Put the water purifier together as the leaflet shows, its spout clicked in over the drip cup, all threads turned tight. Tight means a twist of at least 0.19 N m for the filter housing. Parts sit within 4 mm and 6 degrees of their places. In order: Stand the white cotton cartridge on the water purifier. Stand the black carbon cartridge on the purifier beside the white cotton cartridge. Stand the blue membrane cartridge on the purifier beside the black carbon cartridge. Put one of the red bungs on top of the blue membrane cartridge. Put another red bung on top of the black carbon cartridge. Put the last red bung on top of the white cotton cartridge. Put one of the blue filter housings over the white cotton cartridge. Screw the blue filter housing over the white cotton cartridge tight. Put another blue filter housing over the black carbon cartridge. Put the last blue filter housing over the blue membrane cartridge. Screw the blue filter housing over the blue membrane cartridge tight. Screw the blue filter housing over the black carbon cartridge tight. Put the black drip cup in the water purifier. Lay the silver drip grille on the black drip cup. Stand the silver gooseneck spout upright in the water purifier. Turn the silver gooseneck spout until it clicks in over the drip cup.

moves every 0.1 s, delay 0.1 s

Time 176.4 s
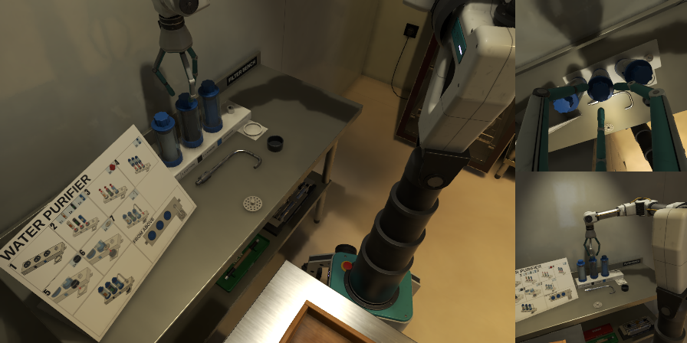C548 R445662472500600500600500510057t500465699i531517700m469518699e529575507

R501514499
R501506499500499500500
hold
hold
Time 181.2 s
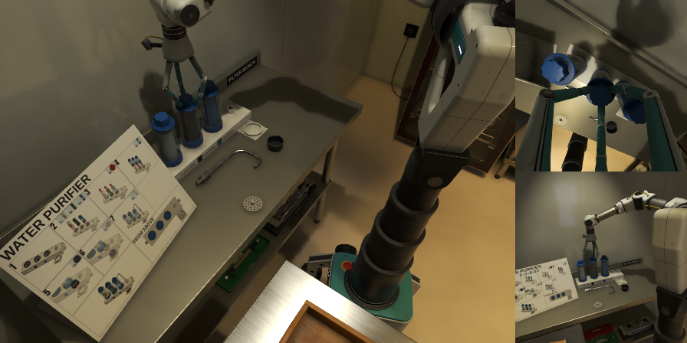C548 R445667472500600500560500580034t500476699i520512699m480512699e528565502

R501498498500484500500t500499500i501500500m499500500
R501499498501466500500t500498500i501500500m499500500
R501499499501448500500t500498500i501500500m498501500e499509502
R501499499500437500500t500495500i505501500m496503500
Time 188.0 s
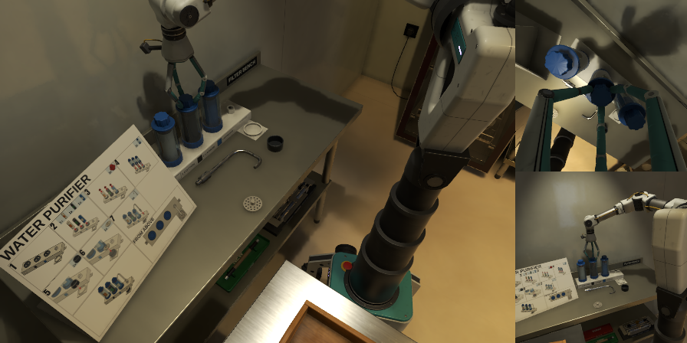C548 R445668472500600500538500593038t500474699i522515699m479512699e527566502

R502499498500431500500t500495500i505501500m495503500
R501499499500429500500t500496500i505502500m494503500e500508502
R501499499500428500500m496502500
R501499500500428500500
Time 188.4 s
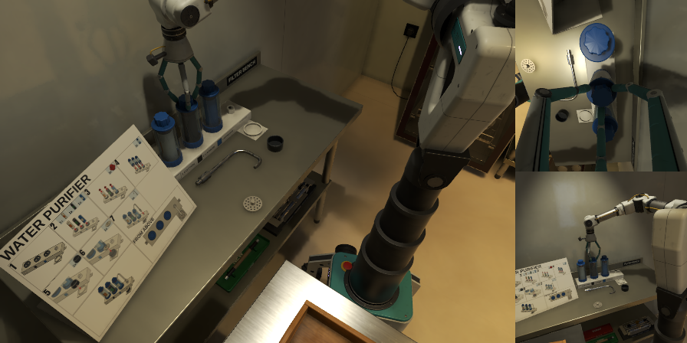C548 R445668472500600500457500590049t500469699i527516699m473515699e528569503

R501499499500428500500e499510502
R502499499500428500500
R501498498500428500500
R501499499501428500500t500499500e500507501
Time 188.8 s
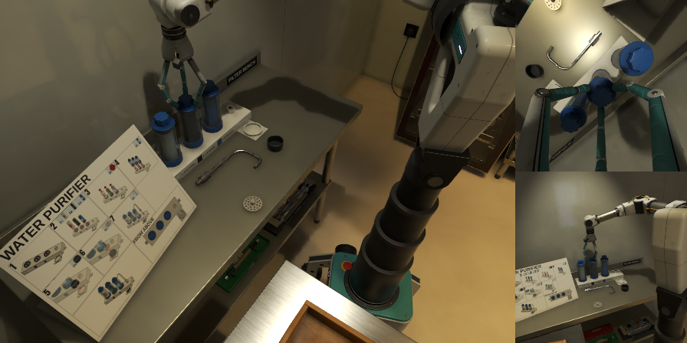C548 R445668472500600500401500514050t500469699i527516699m473516699e528573505

R501499499501428500500
R501499499500428500500
R501499498500429500500e500507501
R501499499500429500500
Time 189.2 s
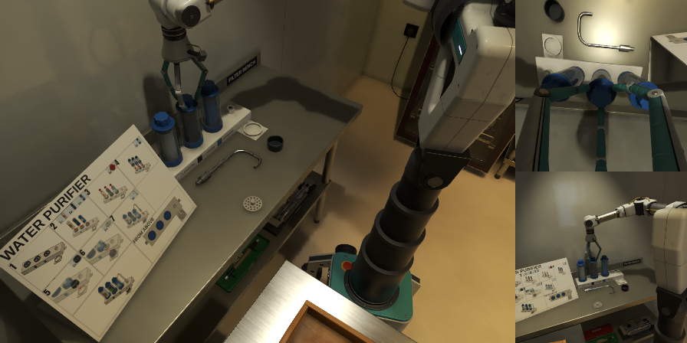C548 R445668472500600500419500441050t500468699i527516699m473516699e529574506

R501498499500428500500
R501498499500428500500e498507500
R501498499500428500500
R501499499501428500500e499503499
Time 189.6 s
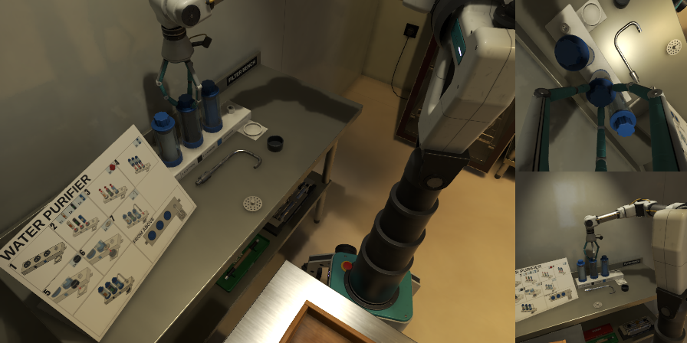C548 R445668472500600500493500400050t500468699i527516699m473516699e529576506

R501500498501428500500
R501499498501430500500
R501498498500436500500e499505500
R501498499500445500500
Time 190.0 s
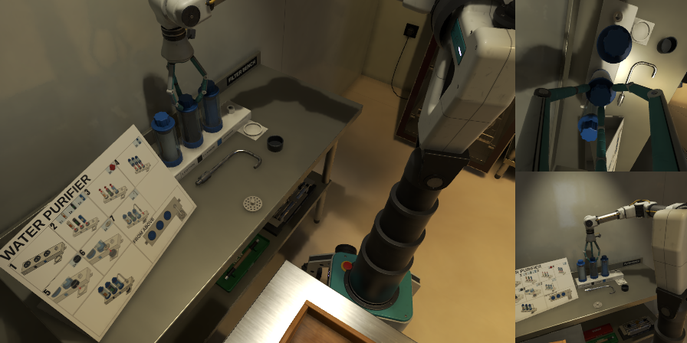C548 R445668472500600500571500430050t500468699i527516699m473516699e529578506

R501498499500464500500
hold
R501499499500495500500
hold
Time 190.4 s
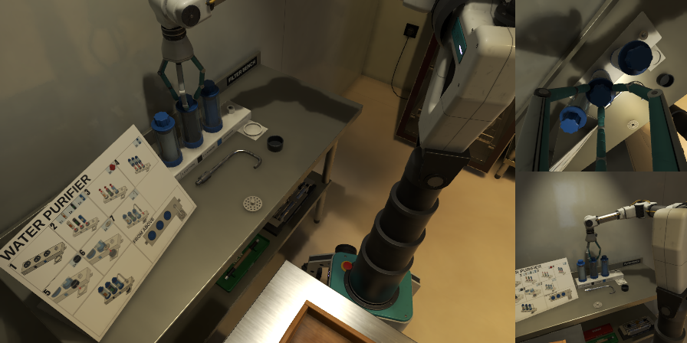C548 R445668472500600500593500464050t500468699i527516699m473516699e529579507

hold
Rt500501500i498499500m502499500
Rt500507500i493496500m504498500
Rt500510500i492495500m504498500
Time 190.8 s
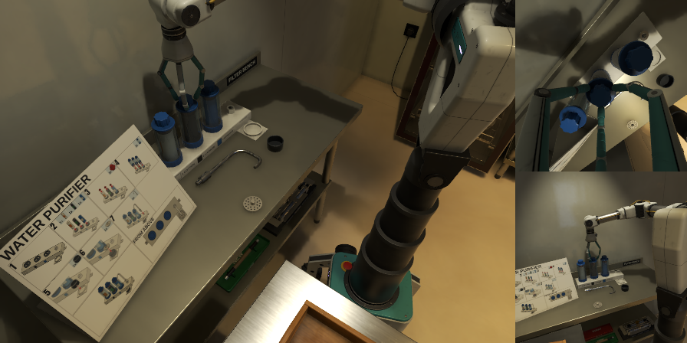C548 R445668472500600500593500464048t500469699i526515699m474515699e529579507

R501499498500503500500t500504500i496498500m504498500
R501499498500517500500t500498500i501500500m504498500
R501499498500534500500t500498500i501500500m504498500e499498498
R501499499500552500500t500507499i491495498m507495498
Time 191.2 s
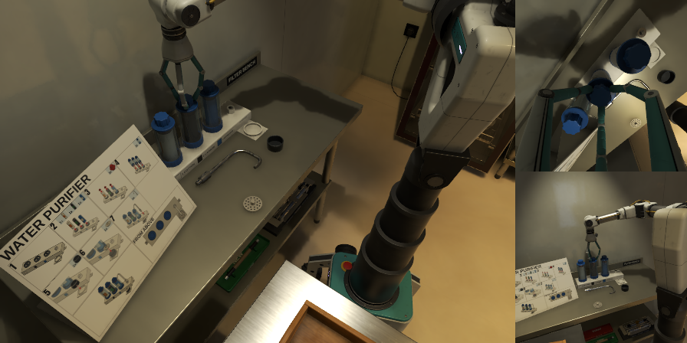C548 R445668472500600500589500454039t500473699i523513700m479513699e529579507

R501498499500563500500t500515496i482489494m515490494e498497498
R501498500501569500500t500519495i478487492m519485492
R501498499501572500500i480488493e500495498
R501498499501572500500
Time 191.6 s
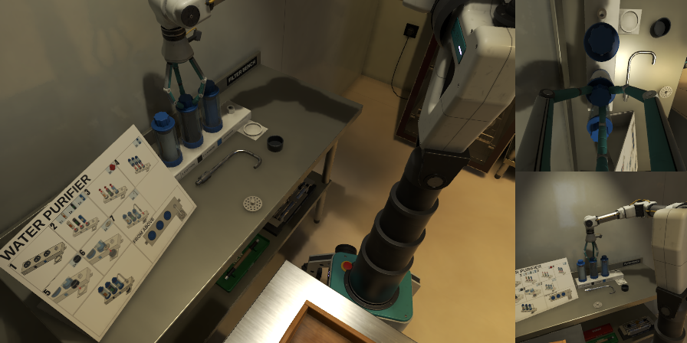C548 R445668472500600500533500406033t500475699i519512699m482514699e529577506

R501498500500572501500t500519494i478485491m521483491e498495498
R501498500500572501500t500522493i476483489m524481489
R502498500500572500500t500524492i472482488m527479488e499496498
R502498500500572500500
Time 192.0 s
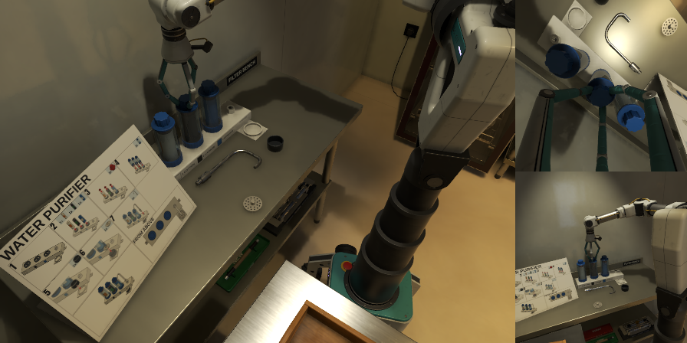C548 R445668472500600500449500414033t500476698i518512699m482514699e529576506

R502498500500572500500i473481488e498495497
R502498499500572500500
R502498499500572500500
R502498499500572500500e499495497
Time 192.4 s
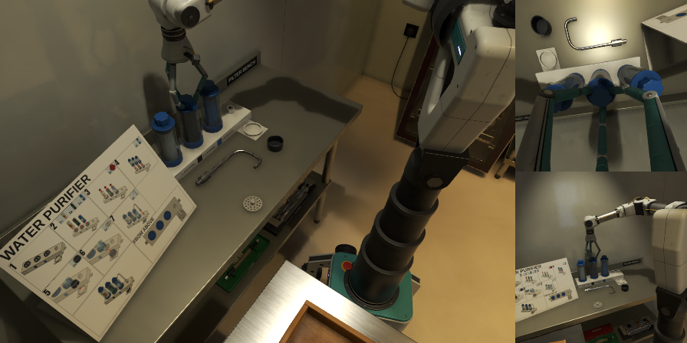C548 R445668472500600500401500484033t500476698i518512699m482514699e528574505

R503498499500572500500
R503498499500572500500e498492496
R503498498500572500500
R503498498500572500500
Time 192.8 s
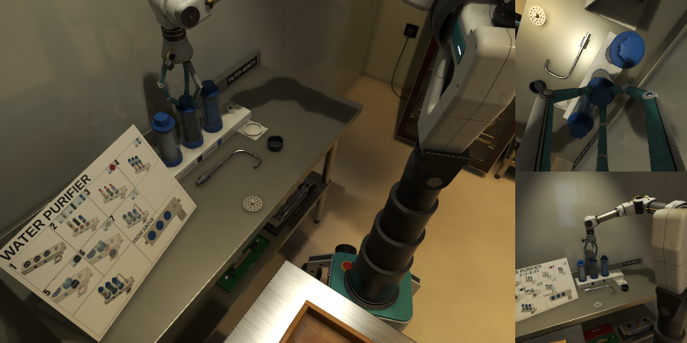C548 R445668472500600500425500566033t500476698i519512699m483514699e528572505

R502498498500572500500m525478488e496495494
R502498498500572500500
R502498497500571500500e497492493
R502498497500565500500t500521494i476484490m521480490
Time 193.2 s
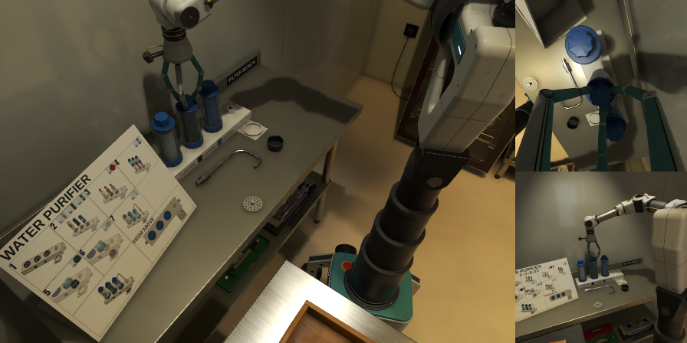C548 R445668472500600500502500600033t500476698i519512699m482514699e528569503

R502498497500555500500t500518495i479486492m517482492
R501498497500535500500t500520494i476484490m520480490
R501498497500517500500t500523493i474483489m524479489
Rt500524492i472482488m525478488
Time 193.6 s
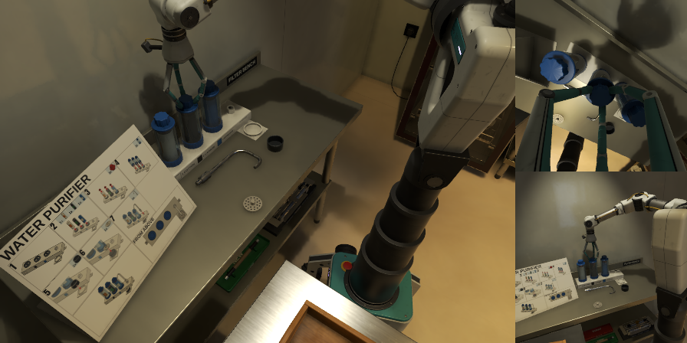C548 R445668472500600500558500581033t500476699i519512699m482514699e528567502

hold
hold
Rt500518495i479486492m519483492
R501498497500497500500t500506499i493495498m507494498
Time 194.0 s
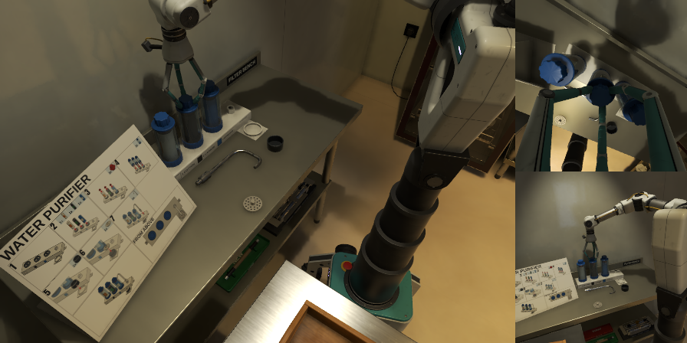C548 R445668472500600500560500580033t500476699i519512699m482514699e527567502

R501498497500483500500t500499500i501500500m499500500e501501500
R501498498500465500500t500499500i501500500m499500500
R501498498500447500500t500498500i501500500m499501500
R501499498500436500500t500498500i502499500m499501500e501510504
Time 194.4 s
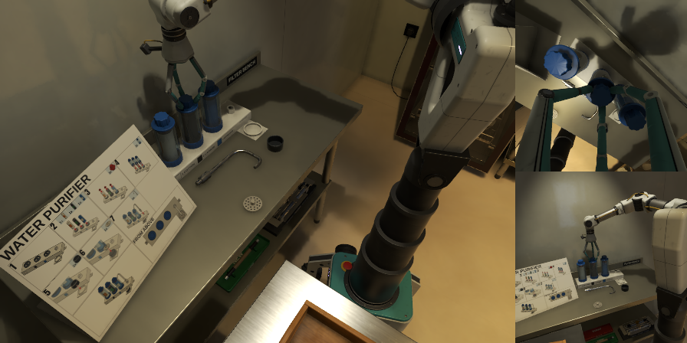C548 R445668472500600500538500593037t500474699i520515699m480514699e527567502

R501499499500430500500t500495500i506500500m495503500
R501498498500428500500t500495500i508500500m494502500e500509503
R501499499500428500500i505501500m495501500
R501499499500428500500t500499500e501509503
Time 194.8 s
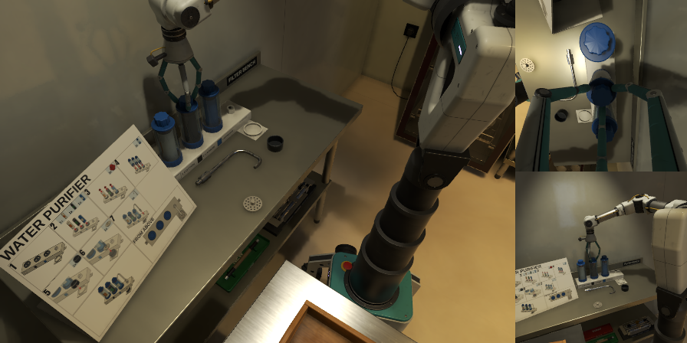C548 R445668472500600500447500585050t500468699i528516700m474517699e528570504

R501499500500427500500m498499500
R501498499500427500500e500508502
R501499499500427500500t500500501
R501499498500428500500e500507501
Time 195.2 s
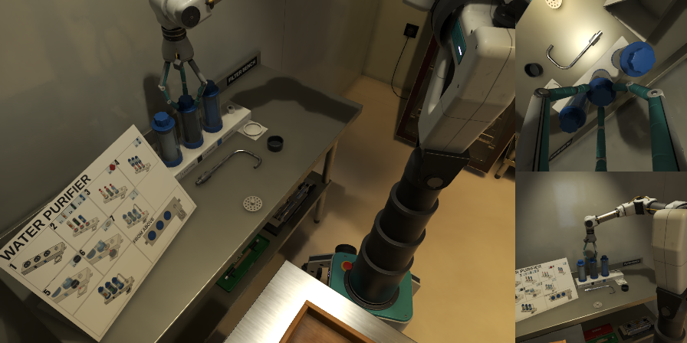C548 R445668472500600500403500523051t500468699i528516700m473516699e528573505

R501499499501428500500
R501498499501428500500e499506500
R501498499501428500500
R501499499500428500500e500506501
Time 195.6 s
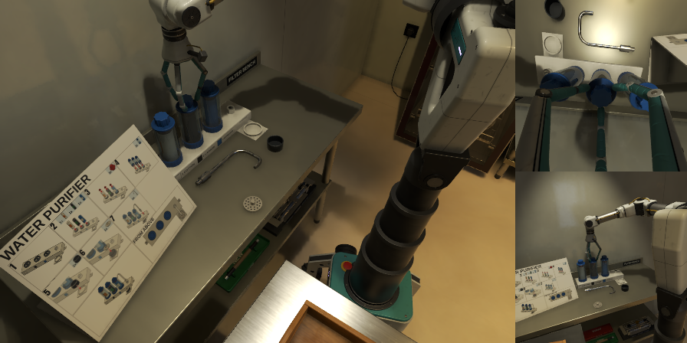C548 R445668472500600500420500440051t500468700i528516700m473516699e529575506

R501500499500428499500
R501499499500427500500e499505500
R501498498500427500500
R502498498500427500500
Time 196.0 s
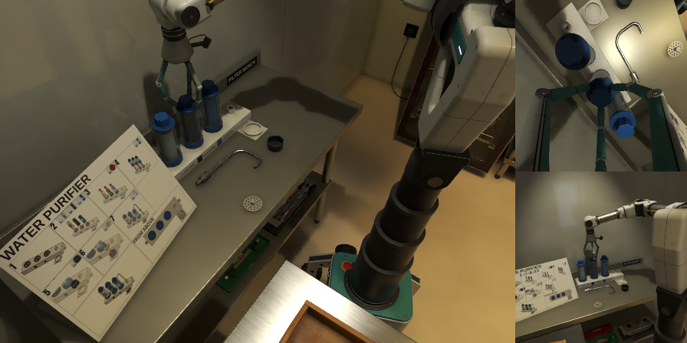C548 R445668472500600500495500400051t500468700i528516700m473516699e529577506

R502499498500428500500e500504500
R501499499501429500500
R500498499501435500500
R501498498500445500500
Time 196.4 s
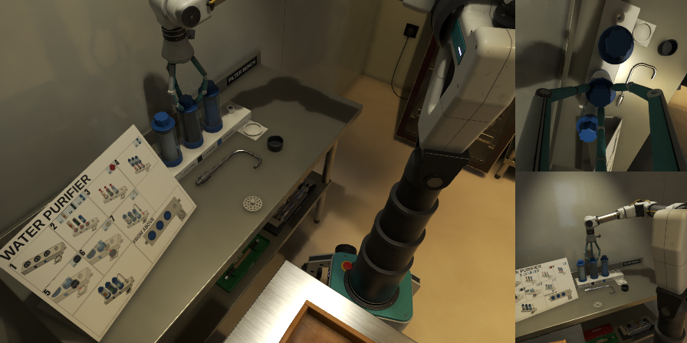C548 R445668472500600500573500432051t500468700i528516700m473516699e529578506

R501499499500464500500
hold
hold
hold
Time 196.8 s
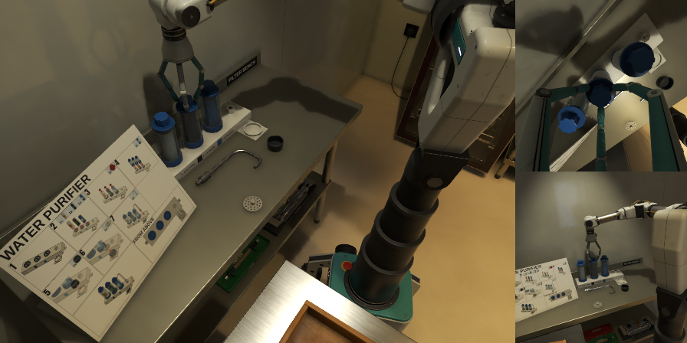C548 R445668472500600500594500467051t500468700i528516700m473516699e529579507

hold
Rt500506500i495498500m505498500
Rm509495500
Rt500506500i495498500m504498500
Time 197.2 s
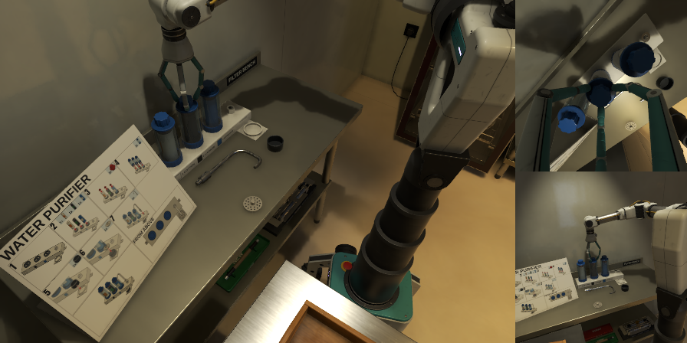C548 R445668472500600500594500467044t500472700i525515700m475515699e529579507

R501499498500502500500t500505500i496497500m504498500
R501499499500516500500t500501500i500499500m501499500
R501499499500534500500t500508497i492495497m510494497e499497498
R501499499500552500500t500514495i483491494m517489494
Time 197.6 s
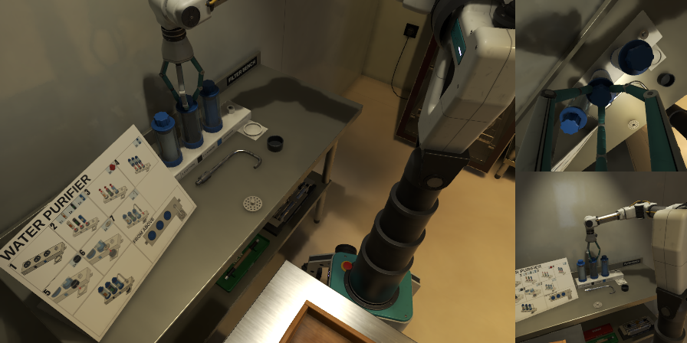C548 R445668472500600500591500458037t500475700i522512700m479513700e529579507

R501498499500563500500t500515495m516488494e499495498
R501498499500569500500t500517495i481489494m520485493
R502498499501571500500t500517495i480488493m520485492e499497498
R502498499501572500500t500518495i480487493m521484492
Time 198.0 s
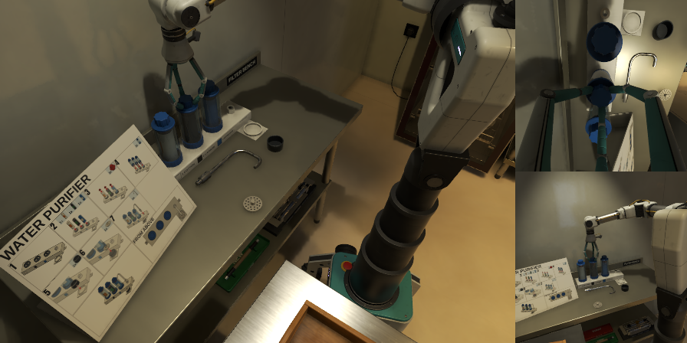C548 R445668472500600500537500407034t500476699i520512699m481513699e529578506

R502498499501572500500m521483491e500495498
R502498499500572500500t500521494i477485491m524481490
R502498499500572500500t500523492i474483489m527480488e500494498
R502498499500572500500t500524492i473482489m529479487
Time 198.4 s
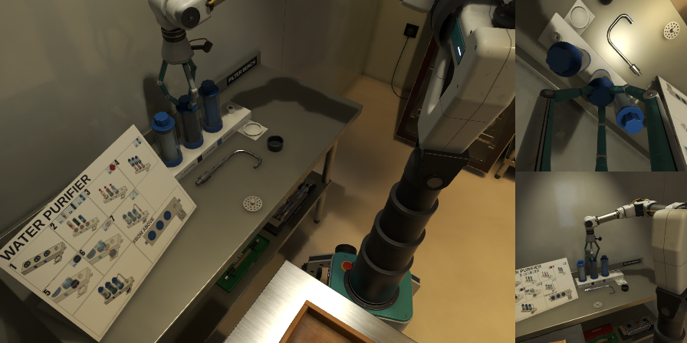C548 R445669472500600500453500412033t500477699i519512698m481513699e529576506

R502498499500572500500
R502498499500572500500m528478487e498496497
R502498499500572500500
R502498499501571500500e499493496
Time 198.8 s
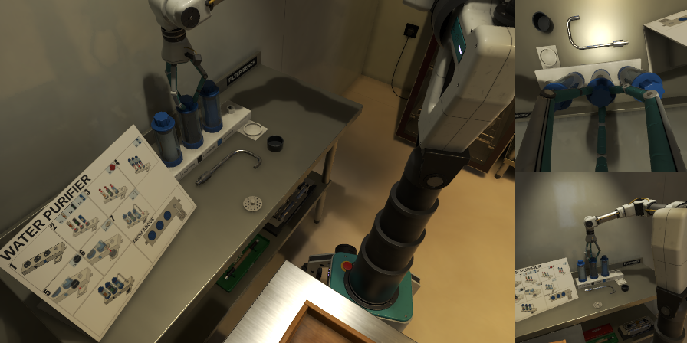C548 R445669472500600500402500480033t500477699i519512699m481513699e528575506

R502498499500571500500
R502498499500572500500e498494496
R502498498500572500500
R502498498500572500500
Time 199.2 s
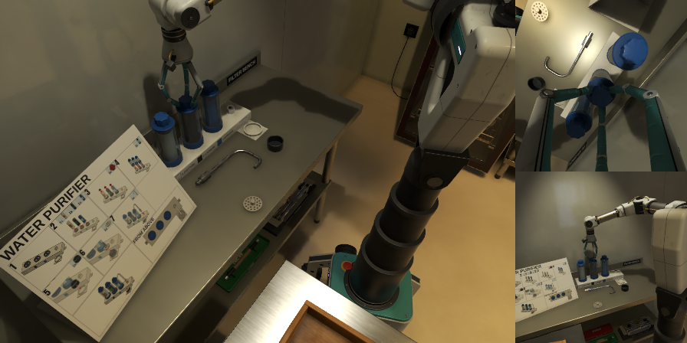C548 R445669472500600500421500562033t500477699i520512699m481513699e528572505

R502498498500570500500i473482488m527477487e499493496
R502498498500564500500
R501498498500555500500i471484488m524475487
R500498497500536500500i468487488m521473488
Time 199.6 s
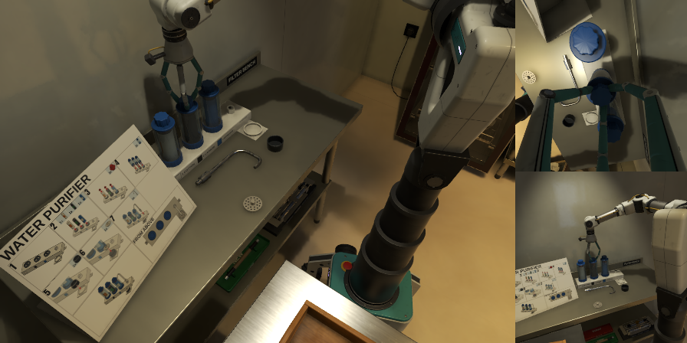C548 R445669472500600500491500600033t500476699i523508699m485515698e528569504

Ri467489488m519471488
Ri466490488m518470488
R499497498i465492488m516468488
R499497498500502501500
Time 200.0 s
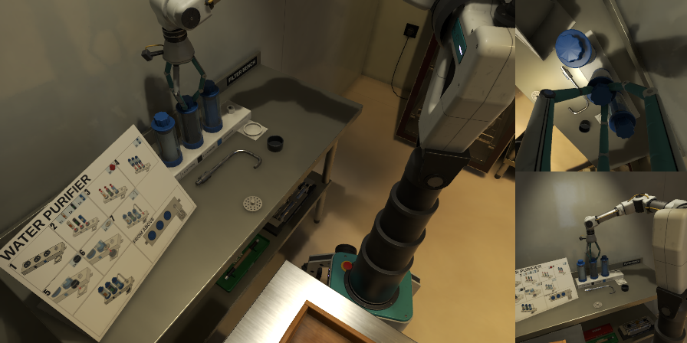C548 R445669472500600500513500599033t500476699i524507698m487516698e528569503

Ri464493488m515466488
Rt501524492i464494488m515465488
hold
Rt501518495i472496492m515476491
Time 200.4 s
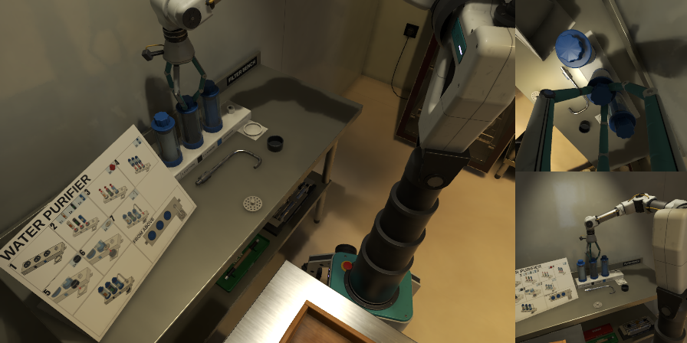C548 R445669472500600500513500599033t500476699i524507699m486516698e528569503

R499497498500502500500t500506498i490499498m504492498
Rt500499500i501500500m499500500
Rt500498500i501500500m498500500
Rt500498500i501501500m498499500
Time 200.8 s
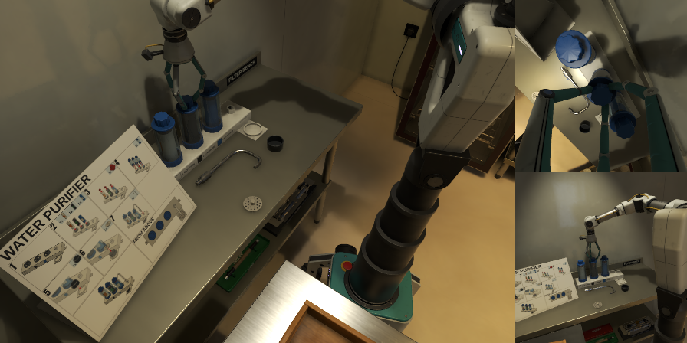C548 R445669472500600500514500599038t500474699i526508699m485519699e528569503

Rt500498500i502501500m498499500
Rt500495500i504504500m493500500
Rt500492500i504506500m487500500
Rt500495500i502506500m486499500
